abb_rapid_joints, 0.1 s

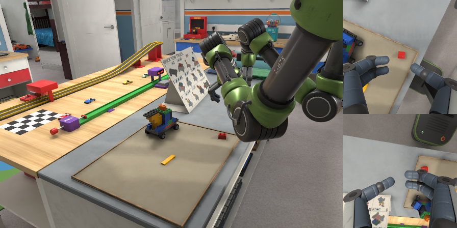R joints 12 -2 134 -35 -105 -139, 402 -349 199, 0 0 -100, -34 94 0, 19, tips 0 -19 129, 12 17 130, -12 17 131. L joints -43 23 94 42 -113 78, 427 -203 169, 19 -23 -96, -92 -39 -9, 40, tips 0 29 130, 12 -28 131, -12 -28 130. Torso joints 616. Base. Camera 67 653 533, 53 -74 -41, -82 -58 -3
T_ROB_R: MoveAbsJ [11.7,-2.3,134.5,-34.6,-105.4,-138.7], vmax, fine, tool0;
T_ROB_R: g_MoveTo 19.0;
T_ROB_R: Set_thumb [0.0,-18.8,129.4];
T_ROB_R: Set_index [11.5,17.4,130.4];
T_ROB_R: Set_middle [-11.5,17.2,131.1];
T_ROB_L: MoveAbsJ [-43.2,23.1,94.0,41.6,-112.9,77.6], vmax, fine, tool0;
T_ROB_L: g_MoveTo 40.2;
T_ROB_L: Set_thumb [0.0,29.0,129.6];
T_ROB_L: Set_index [11.5,-28.1,130.6];
T_ROB_L: Set_middle [-11.5,-28.5,130.4];
Set_torso [615.6];
Set_base [0.0,0.0,0.0];

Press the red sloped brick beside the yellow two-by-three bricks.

T_ROB_R: MoveAbsJ [11.8,-2.4,134.3,-34.5,-105.1,-138.6], vmax, fine, tool0;
T_ROB_R: g_MoveTo 19.2;
T_ROB_R: Set_thumb [0.0,-18.2,129.5];
T_ROB_R: Set_index [11.5,17.6,131.2];
T_ROB_R: Set_middle [-11.5,17.3,131.0];
T_ROB_L: MoveAbsJ [-43.3,23.1,93.7,41.5,-112.7,77.4], vmax, fine, tool0;
T_ROB_L: g_MoveTo 40.1;
T_ROB_L: Set_thumb [0.0,29.7,129.0];
T_ROB_L: Set_index [11.5,-28.6,130.4];
T_ROB_L: Set_middle [-11.5,-28.3,130.3];
Set_torso [598.4];
Set_base [0.0,-0.1,0.0];
